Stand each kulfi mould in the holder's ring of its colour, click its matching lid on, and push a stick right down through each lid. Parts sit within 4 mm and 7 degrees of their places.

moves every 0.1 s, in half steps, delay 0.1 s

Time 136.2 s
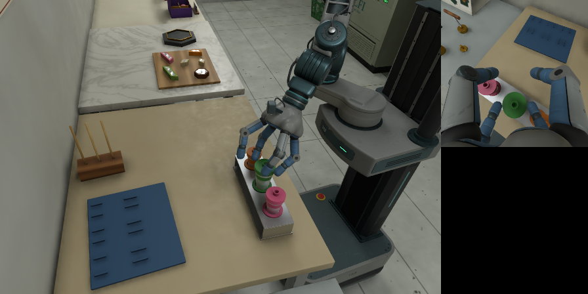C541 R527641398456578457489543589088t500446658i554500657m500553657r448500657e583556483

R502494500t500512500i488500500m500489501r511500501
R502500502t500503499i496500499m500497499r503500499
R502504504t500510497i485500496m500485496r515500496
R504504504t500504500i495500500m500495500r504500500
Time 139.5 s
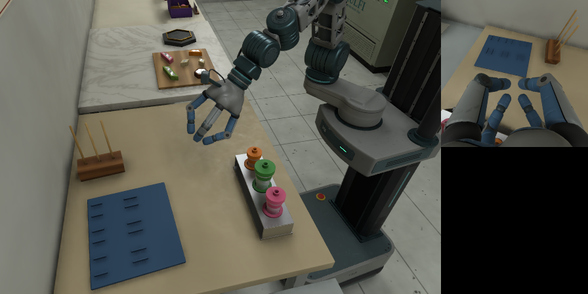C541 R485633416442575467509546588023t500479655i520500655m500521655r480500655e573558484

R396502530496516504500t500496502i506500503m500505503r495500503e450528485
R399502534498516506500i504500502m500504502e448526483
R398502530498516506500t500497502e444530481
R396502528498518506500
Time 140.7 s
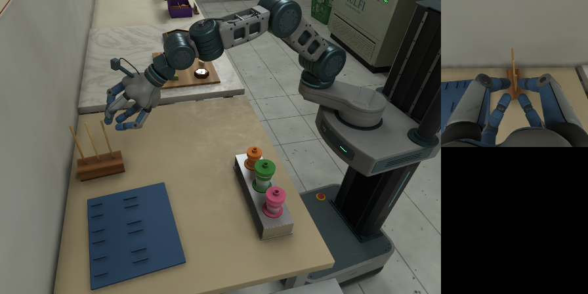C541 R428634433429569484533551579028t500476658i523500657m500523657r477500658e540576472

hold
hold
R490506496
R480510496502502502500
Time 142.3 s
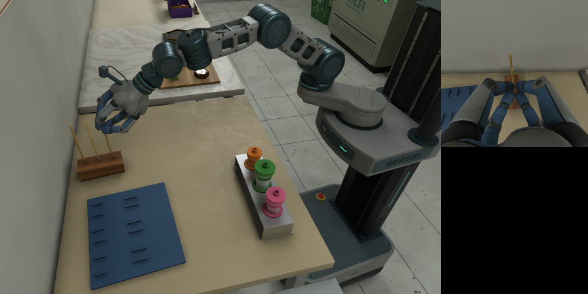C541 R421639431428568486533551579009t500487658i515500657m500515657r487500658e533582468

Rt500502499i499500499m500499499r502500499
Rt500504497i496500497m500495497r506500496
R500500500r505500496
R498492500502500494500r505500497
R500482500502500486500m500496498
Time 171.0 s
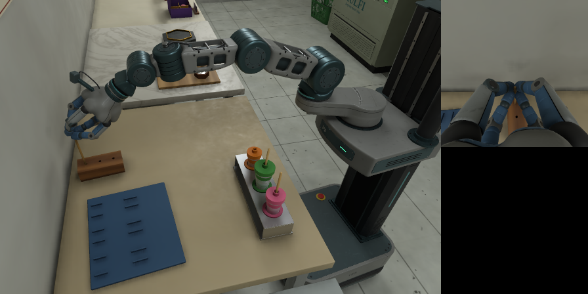C541 R402639425424563483528555579007t500488658i514500658m500514658r488500658e520595457

R516466504502500492500m500496498
R544458507502500490500
R572460515502500492500e551426535
R592458521502500494500
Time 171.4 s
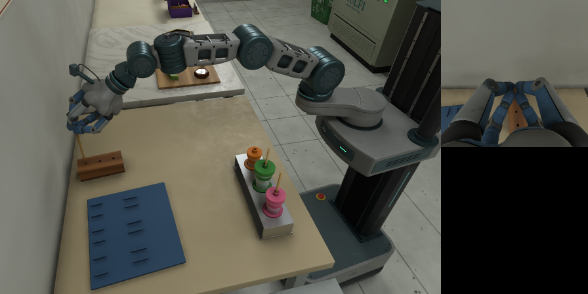C541 R406634425427567484530553579006t500488658i514500657m500514657r488500657e522590458

R600460520m500498499
R604464510502496494500t500502499i497500499m500497499
R606466506502494492500
R606468506502494490500
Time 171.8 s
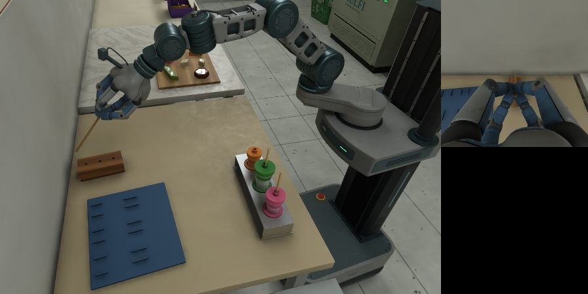C541 R426625429429569484531551580004t500490657i513500656m500512656r490500657e538573468

R606470504504494490500m500498499
R606472502504494490500
R606472502504494490500
R606474502504494488500r503500498
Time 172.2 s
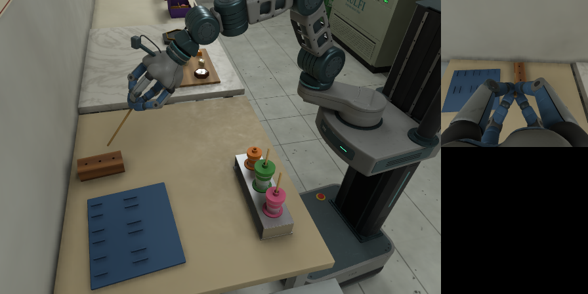C541 R449619430434573482530548582003t500490657i512500656m500512656r490500657e555561475

R606476500504494488500
R608478500504494488500
R608478500504494488500
R608480500504492488500
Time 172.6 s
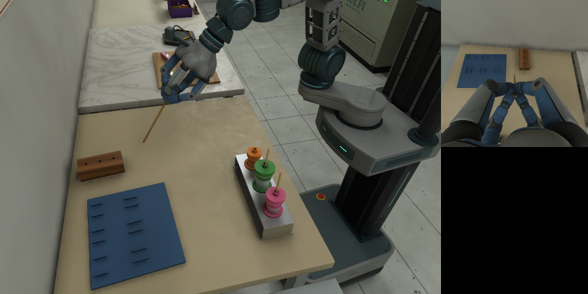C541 R472613431440577481530544585003t500490657i512500656m500512656r490500656e570555483

R608482500506492488500
R608484500506492488500
R608486496504492488500
R610488496504492488500
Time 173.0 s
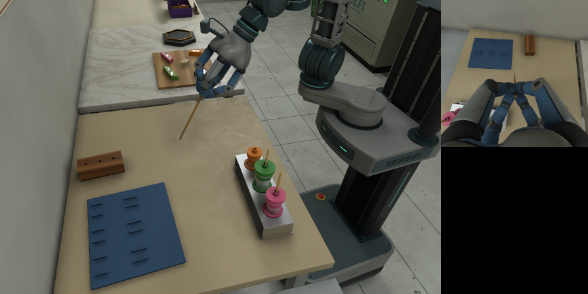C541 R495609431446582480528539588003t500490657i512500656m500512656r490500656e582553492

R610490496506492486500
R610494494506492486500
R608498492506492486500e501504532
R602500492506492486500
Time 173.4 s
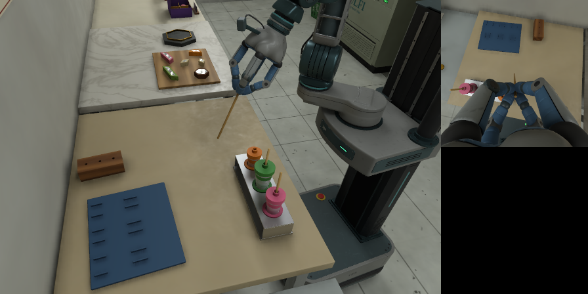C541 R518607431454587480526535590003t500490657i512500656m500512656r490500656e587554501

R594502494506492488500
R572504493504492490500
R548504495504494492500
R526502498
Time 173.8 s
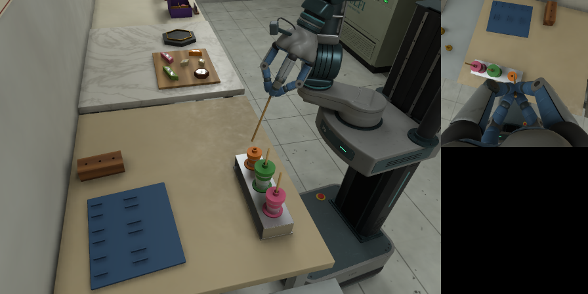C541 R537608430462590480523530593003t500490657i512500656m500512656r490500656e585554506

hold
R500500498500500498500
hold
R500500500
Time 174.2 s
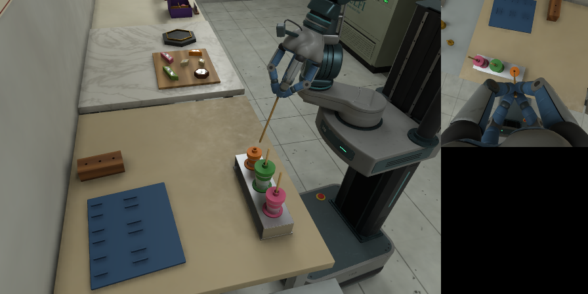C541 R540608430464591481523529593003t500490657i512500656m500512656r490500656e584554506

R500502498
R496508496
R490514496
R490518496
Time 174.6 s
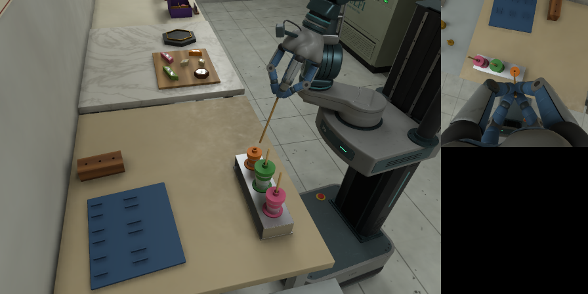C541 R540609430464591480523529593003t500490657i512500656m500512656r490500656e584554506

R492516496
R496508498
hold
R500500500
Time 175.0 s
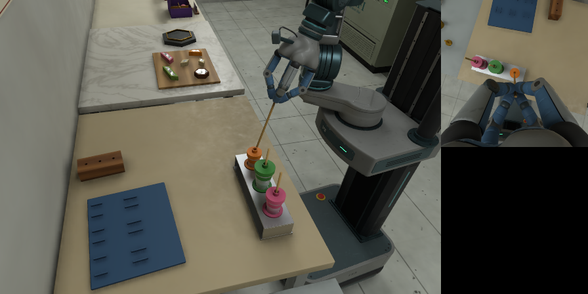C541 R538612429464591481523529593003t500490657i512500656m500512656r490500656e585554505

hold
R498500500
R496502500
R494504498
R494508498
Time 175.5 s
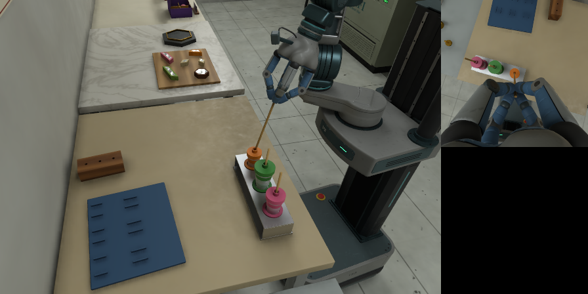C541 R538612429464591480523529593003t500490657i512500656m500512656r490500656e585554506

R496510498
R498510498
R498508498
R494504496
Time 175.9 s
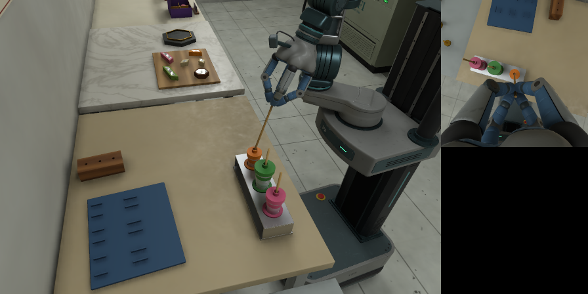C541 R537614428464591480523529593003t500490657i512500656m500512656r490500656e585554505

R488500494
R478498490
R470498484
R466498481
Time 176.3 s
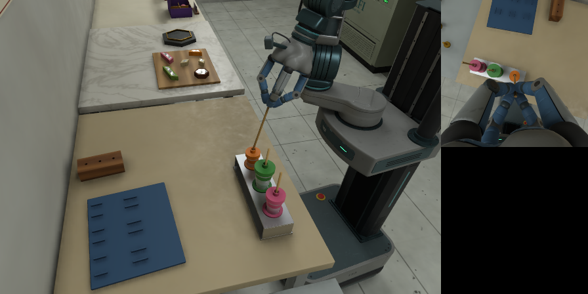C541 R534614427465591481523529593003t500490657i512500656m500512656r490500656e586554503

R464500481t500502499m501499500r502500500
R466502483
R470504484
R482500490m501498499
